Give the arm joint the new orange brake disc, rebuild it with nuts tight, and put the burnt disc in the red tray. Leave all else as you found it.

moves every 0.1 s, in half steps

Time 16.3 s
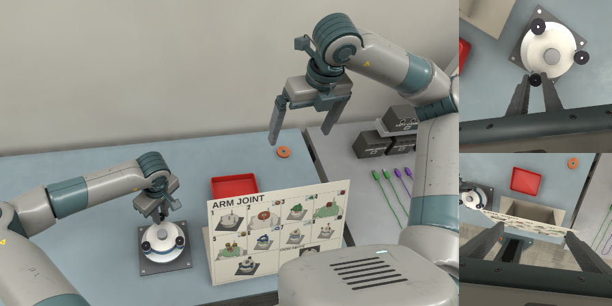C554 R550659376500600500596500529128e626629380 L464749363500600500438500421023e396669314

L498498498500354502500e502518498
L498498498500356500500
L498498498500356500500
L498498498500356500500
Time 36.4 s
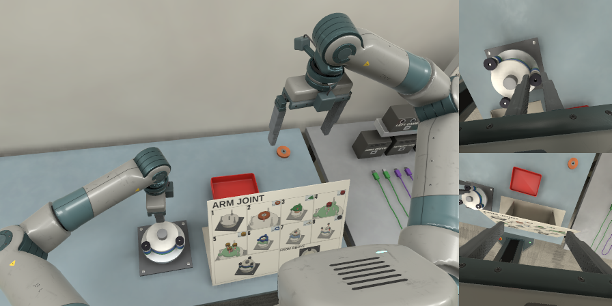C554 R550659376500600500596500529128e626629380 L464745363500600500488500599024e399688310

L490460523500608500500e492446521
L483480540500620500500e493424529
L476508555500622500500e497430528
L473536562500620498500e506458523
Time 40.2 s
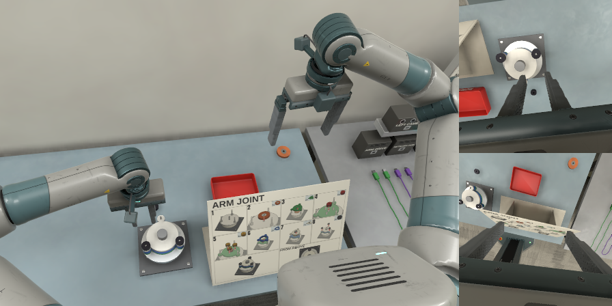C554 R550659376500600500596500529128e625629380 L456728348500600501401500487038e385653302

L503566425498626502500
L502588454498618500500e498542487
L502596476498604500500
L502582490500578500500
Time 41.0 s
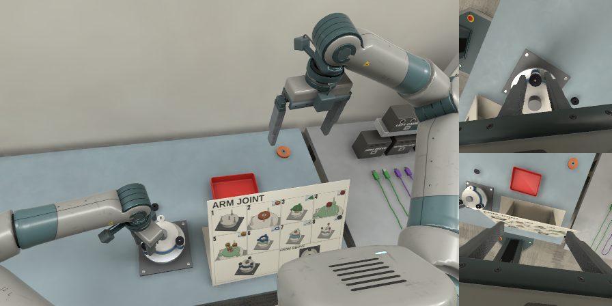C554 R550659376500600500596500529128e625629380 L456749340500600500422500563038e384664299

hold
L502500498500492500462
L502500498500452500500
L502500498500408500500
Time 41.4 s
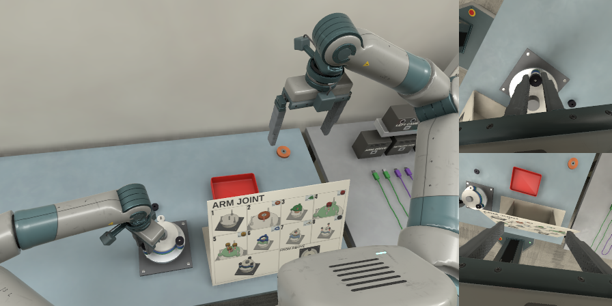C554 R550659376500600500596500529128e625629380 L456749340500600500418500557025e384664298

L502500498500374500500
L500500498500360500500e501520494
L500500500500354500500
L500500500500354500500
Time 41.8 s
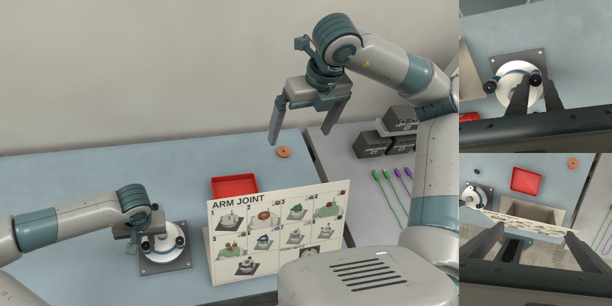C554 R550659376500600500596500529128e625629380 L456749340500600500404500473025e384668297

L500500500500354502500
L500500500500356502500
L500500500500356502500e503524496
L500500500500356502500
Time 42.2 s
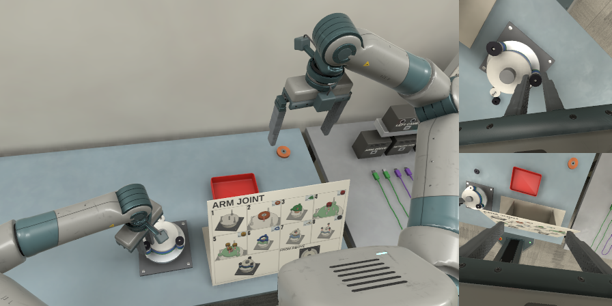C554 R550659376500600500596500529128e625629380 L457749340500600500457500410025e385672296

L500500498500354500500
L500500498500354500500
L500500498500356500500e505524495
L500500498500356500500
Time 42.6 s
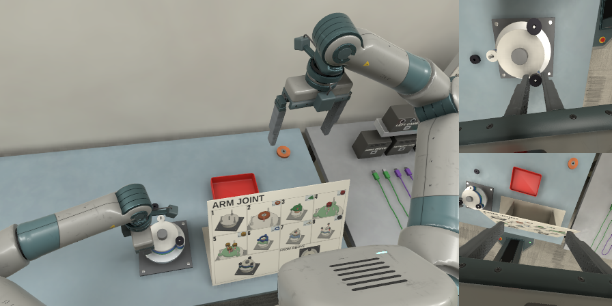C554 R550659376500600500596500529128e625629380 L457749340500600500541500409025e385677294

L500500498500356500500
L500500498500356500500
L501500496500356500500e505524495
L501500496500356500500
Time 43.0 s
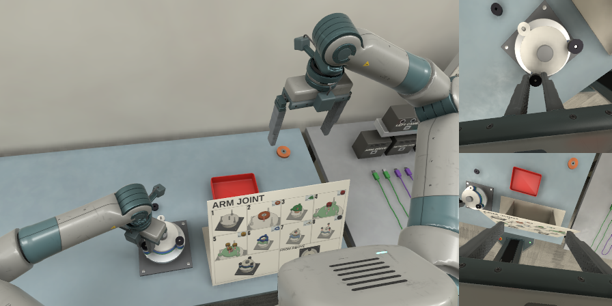C554 R550659376500600500596500529128e626629380 L456749341500600500596500471025e386681293

L501500496498356500500
L501500496498356500500
L501500496500356500500
L501500496500356500500e509526495
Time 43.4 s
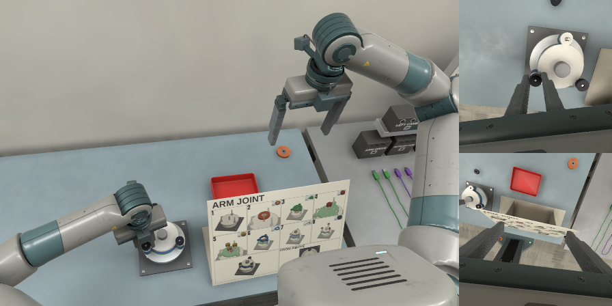C554 R550659376500600500596500529128e625629380 L456749341500600500585500553025e387686292

L503500496500356500500
L503500496500356500500
L503500496500358500500
L503500496500394500500
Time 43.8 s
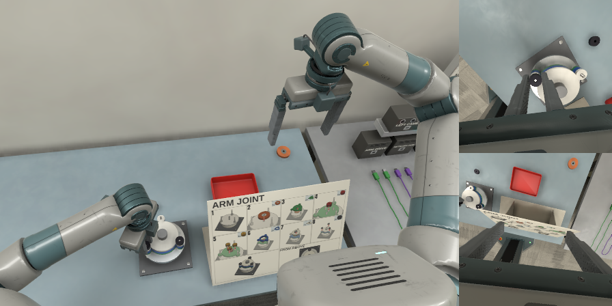C554 R550659376500600500596500529128e625629380 L456749340500600500517500599025e388690291

L503500496500444500514
L502500498500516500512
L502500498500578500500e495480507
L500498500500620500500
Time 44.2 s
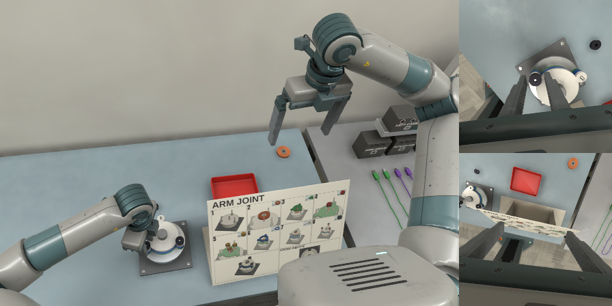C554 R550659376500600500596500529128e625629380 L456749340500600500529500596037e388691290

L500498498500638500500
L500498498500644500500
L500498498500644500500
L502498498500644500500e492468511
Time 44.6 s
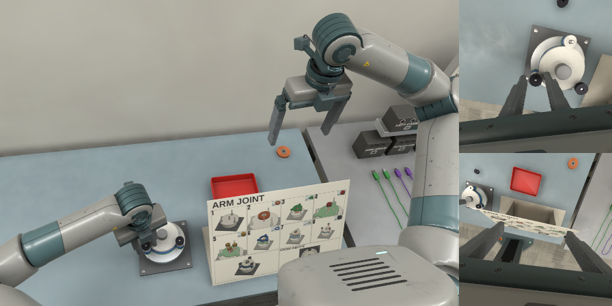C554 R550659376500600500596500529128e625629380 L456749340500600500591500542037e387686292

L502498498500644498500
L500498498500644498500
L500498498500644500500
L500498498500644500500
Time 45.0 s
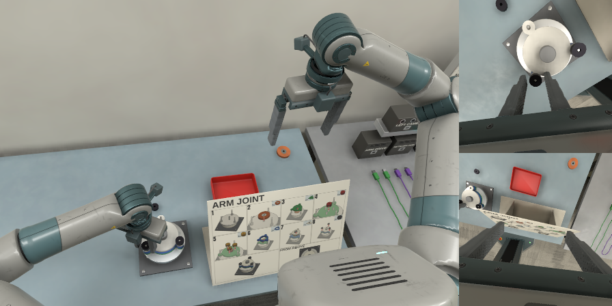C554 R550659376500600500596500529128e625629380 L456749340500600500591500459037e386681293

L500498498500644500500e498472512
L500498498500644500500
L500498498500644500500
L500498498500644500500
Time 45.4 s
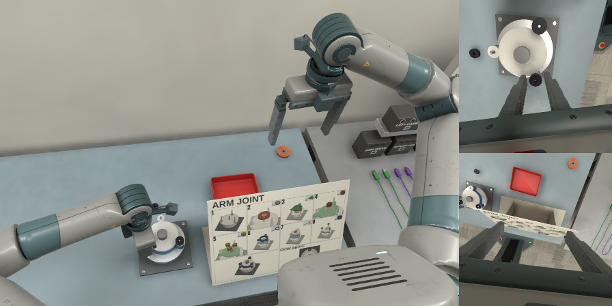C554 R550659376500600500596500529128e625629380 L456749340500600500529500404037e385677295

L502498498500644500500
L502496498500644500500e496472510
L500498498498644500500
L500498498500644500500
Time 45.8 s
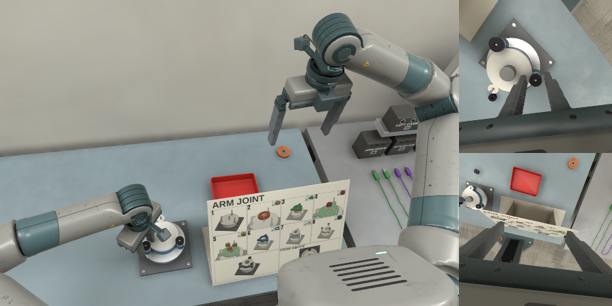C554 R550659376500600500596500529128e625629380 L456749340500600500447500415037e385673296

L500498498500644500500
L502498498500644500500e500476510
L500498498500644500500
L500498498500644500500
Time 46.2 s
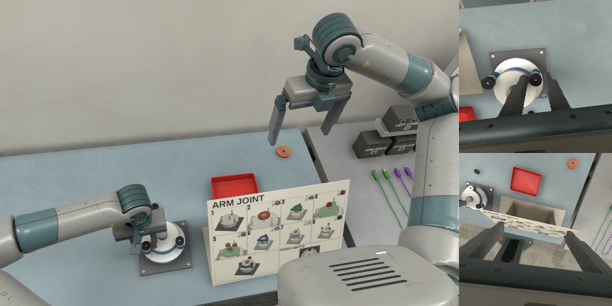C554 R550659376500600500596500529128e625629380 L456749340500600500401500485037e384669297

L500498498500644500500
L500498498500644500500e504474513
L502498498500614500500
L500498498500568500500
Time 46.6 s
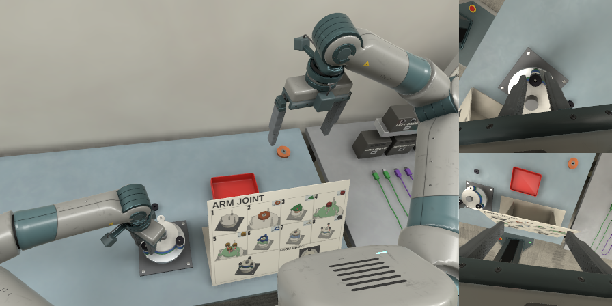C554 R550659376500600500596500529128e625629380 L456749340500600500418500558037e384665298

hold
hold
hold
hold
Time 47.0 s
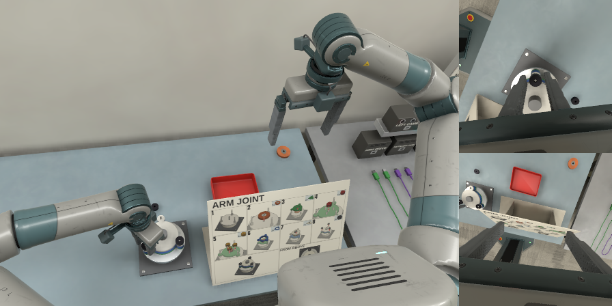C554 R550659376500600500596500529128e625629380 L456749340500600500422500563037e384664298

L502498498500452500463
L502498498500404502500
L502498498500370502500
L500498498500360500500e501522494
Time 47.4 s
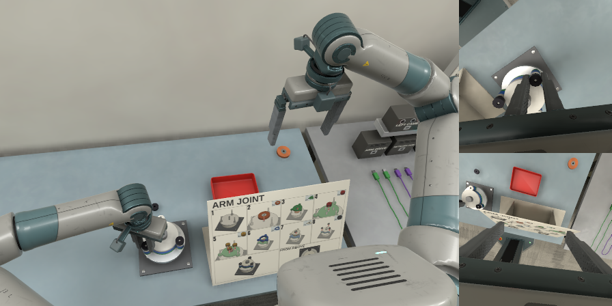C554 R550659376500600500596500529128e625629380 L456749340500600500403500525025e384666298

L500498498500356500500
L500498498500356500500
L500498498500356500500
L500498498500356500500e505520497
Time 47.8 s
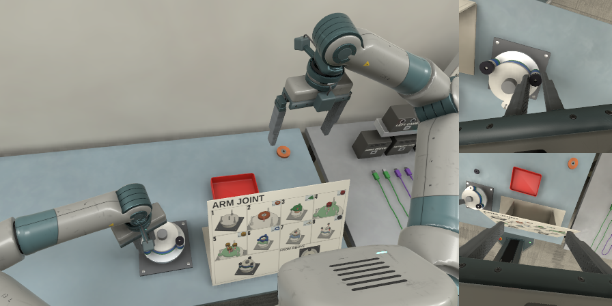C554 R550659376500600500596500529128e626629380 L456749340500600500424500435024e384670296

L500498498500356500500
L500498498500356500500
L500498498500356500500
L500498498500356500500
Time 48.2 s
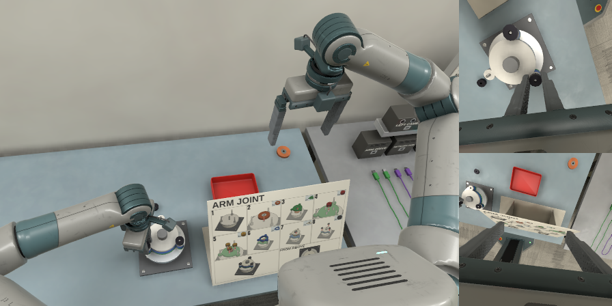C554 R550659376500600500596500529128e626629380 L456749340500600500499500400024e385674295

L500498498500356500500e505522497
L500498498500356500500
L500498498500356500500
L500498498500356500500
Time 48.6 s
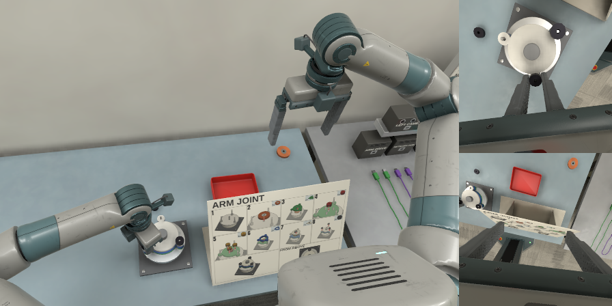C554 R550659376500600500596500529128e625629380 L456749340500600500575500434024e385678294

L500498498498356500500
L500498498498356500500e507522497
L500498498500356500500
L500498498500354500500
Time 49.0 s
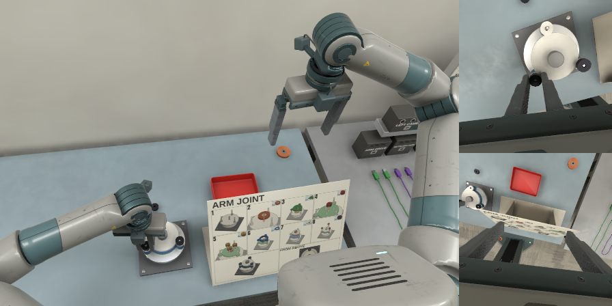C554 R550659376500600500596500529128e625629380 L456749340500600500599500513024e386683293

L500498498500354500500
L500498498500356500500
L500498498500356500500e509526495
L500498498500356500500
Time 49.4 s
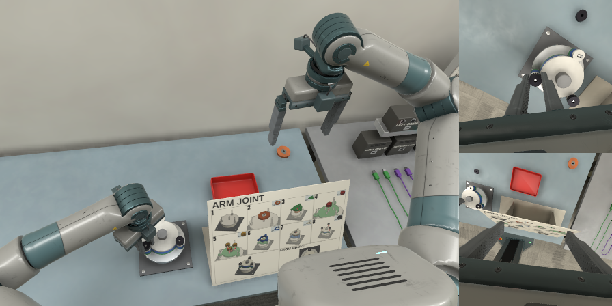C554 R550659376500600500596500529128e625629380 L456749340500600500555500584024e387688291

L500498498500358500500
L500498498500394500500
L500498498500444500515
L500498498500516500513
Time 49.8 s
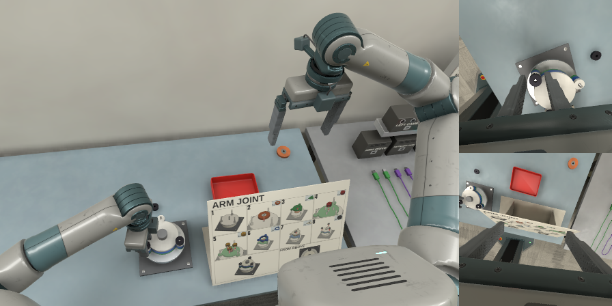C554 R550659376500600500596500529128e625629380 L456749340500600500503500600039e389692290

L502498498500580500500e494478509
L502498498500622500500
L500498498500638500500
L500498498500642500500
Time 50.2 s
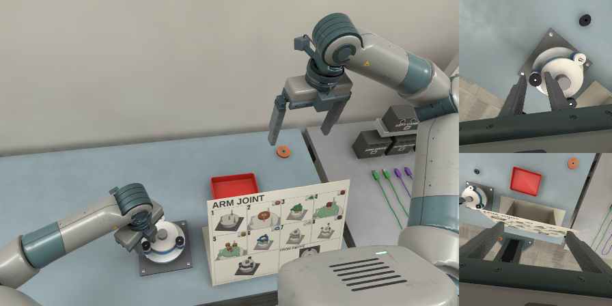C554 R550659376500600500596500529128e625629380 L456749340500600500565500576037e387688291

L500498498500644500500
L502498498500644500500e494470511
L502498498500644500500
L500498498500644500500
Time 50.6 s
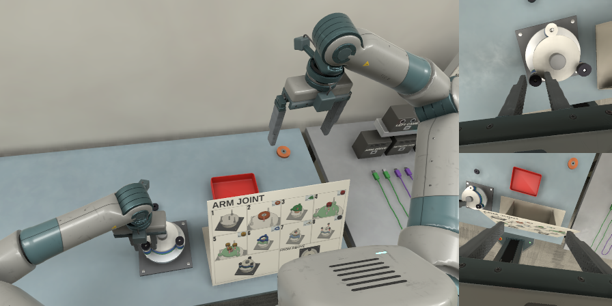C554 R550659376500600500596500529128e625629380 L456749340500600500599500512037e386683293

L501498496500644498500
L500498498500644498500
L501498496500644500500e496470510
L500498498500644500500
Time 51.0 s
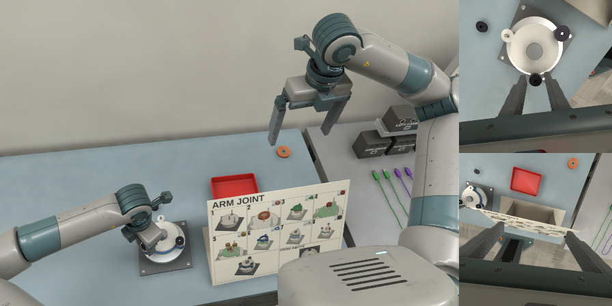C554 R550659376500600500596500529128e625629380 L456749340500600500566500425037e385679294

L502498498500644500500
L502498498500644500500
L500498498500644500500
L500498498500644500500e498474510
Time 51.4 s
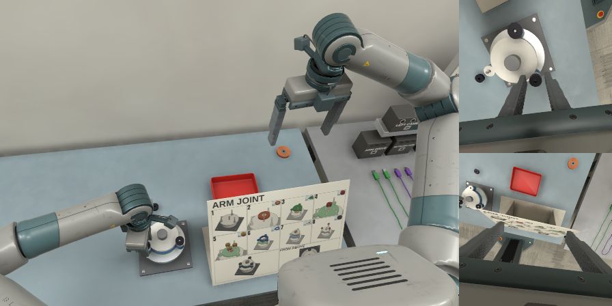C554 R550659376500600500596500529128e626629380 L456749340500600500487500401037e385675295

L500498498500644500500
L500498498500644500500
L500498498500644500500
L500498498500644500500
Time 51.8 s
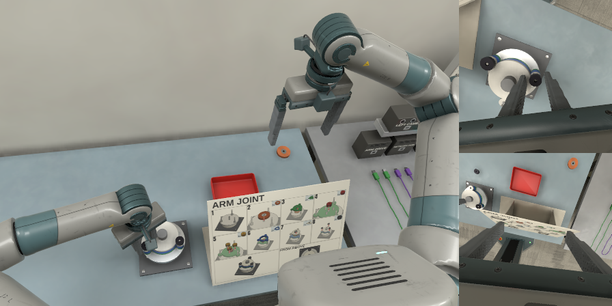C554 R550659376500600500596500529128e626629380 L456749340500600500416500445037e384671296

L500498498500644500500e502472513
L502498498500644500500
L502498498500644500500
L502498498500644500500
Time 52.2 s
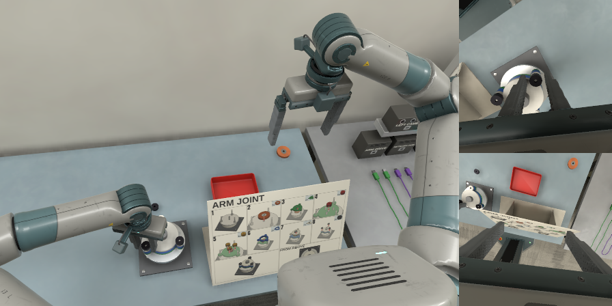C554 R550659376500600500596500529128e625629380 L456749340500600500404500527037e384666298

L500498498500614500500
L500498498500568502500
hold
hold
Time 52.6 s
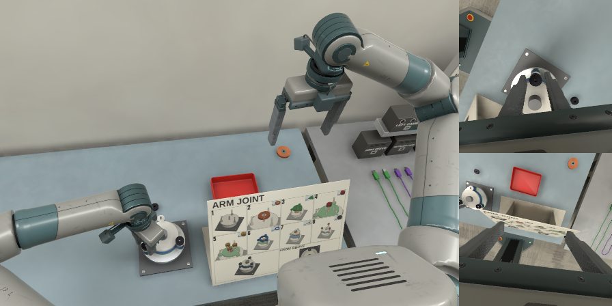C554 R550659376500600500596500529128e625629380 L456749340500600500422500563037e384664299

hold
L500498498
L500498498500490500463
L500498498500448500500
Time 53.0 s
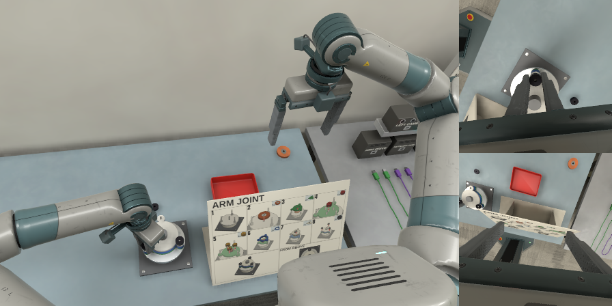C554 R550659376500600500596500529128e625629380 L456749340500600500420500560024e385664299

L500498498500404500500e499512496
L500498498500372500500
L500498498500360500500
L500498498500356500500
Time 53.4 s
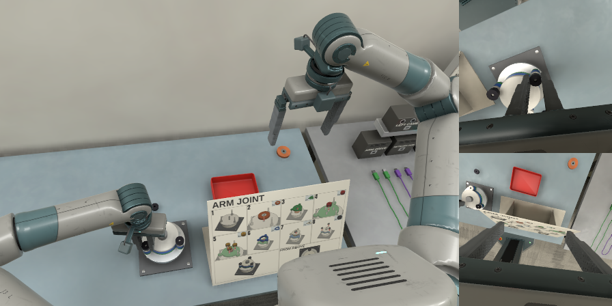C554 R550659376500600500596500529128e625629380 L456749340500600500400500492023e384667298

L500498498500356500500e501520494
L500498498500356500500
L502498498500356500500
L502498498500356500500
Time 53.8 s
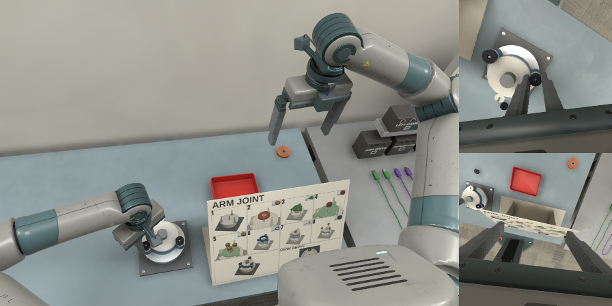C554 R550659376500600500596500529128e626629380 L456749340500600500441500419023e384671296

L502498498500354500500
L502498498500356500500e505522497
L502498498500356500500
L502498498500356500500
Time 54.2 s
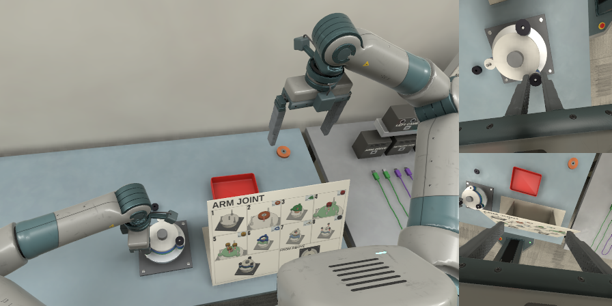C554 R550659376500600500596500529128e625629380 L456748340500600500522500403023e385675295

L502498498500356500500
L502498498500356500500e505520497
L502498498500356500500
L502498498500356500500
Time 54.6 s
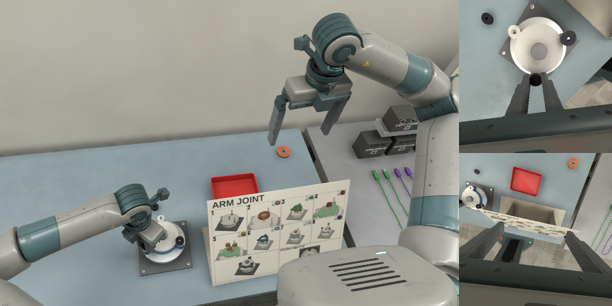C554 R550659376500600500596500529128e625629380 L456748340500600500588500453023e385679294

L502498498500356500500
L502498498500356500500
L500498498498356500500
L500498498498356500500e507524495
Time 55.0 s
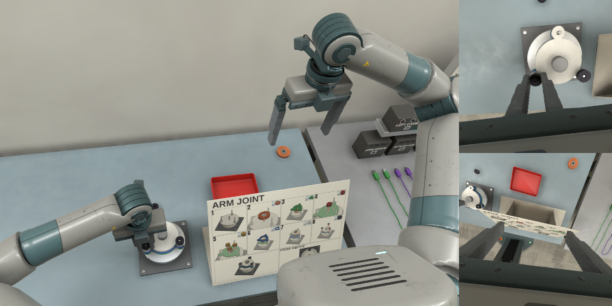C554 R550659376500600500596500529128e625629380 L456748340500600500593500536023e386684292

L500498498500356500500
L500498498500354500500
L500498498500356500500
L500498498500360500500e511528496
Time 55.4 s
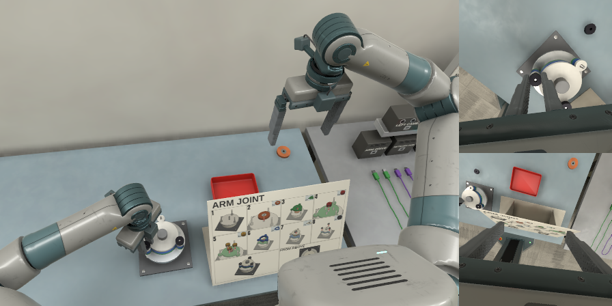C554 R550659376500600500596500529128e626629380 L456748340500600500534500594023e388689291

L500498498500398500500
L500498498500450500515
L500498498500524500514
L500498498500584500500
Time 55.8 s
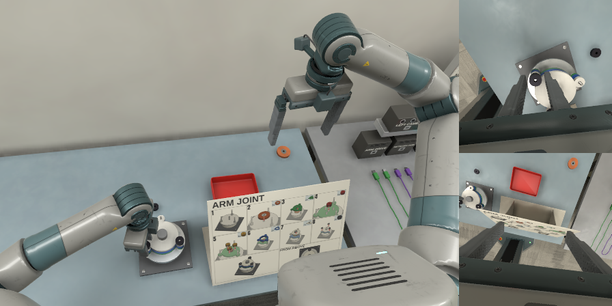C554 R550659376500600500596500529128e626629380 L456748340500600500513500599037e388691290

L500498498500624500500
L502498498500638500500e490468510
L502498498500642500500
L500498498500644500500
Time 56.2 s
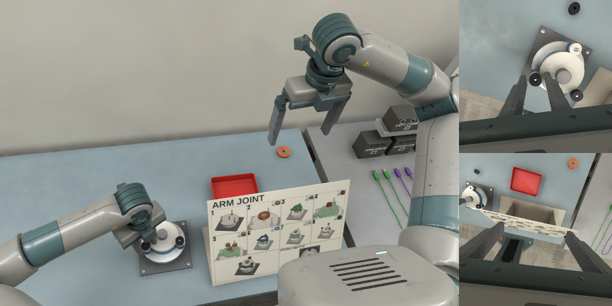C554 R550659376500600500596500529128e625629380 L456748340500600500574500567037e387686292

L500498498500644500500
L500498498500644500500
L502498498500644498500e494470509
L502498498500644498500
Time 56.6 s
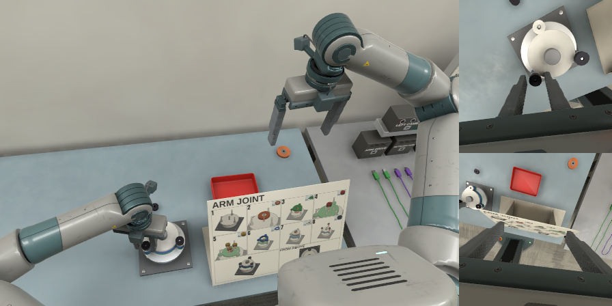C554 R550659376500600500596500529128e625629380 L456748340500600500597500478037e386682293

L500498498500644498500
L500498498500644500500
L500498498500644500500
L500498498500644500500e496472510
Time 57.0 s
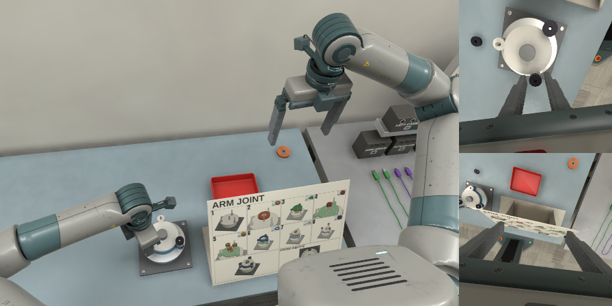C554 R550659376500600500596500529128e625629380 L456748340500600500547500412037e385678294

L500498498500644500500
L500498498500644500500
L500498498500644500500
L502498498500644500500
